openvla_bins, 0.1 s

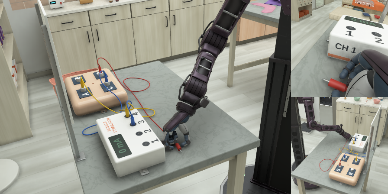R 101 163 883, 18 98 -1, -97 17 -19, 13, tips 14 22 90, 14 58 92, 5 36 62, -8 34 55, -18 33 50. Base. Camera 582, -9 -87 -49

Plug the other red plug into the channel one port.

128 128 128 128 128 128 41 128 128 128 128 128 128 128 128 128 128 128 128 128 128 128 128 128 128
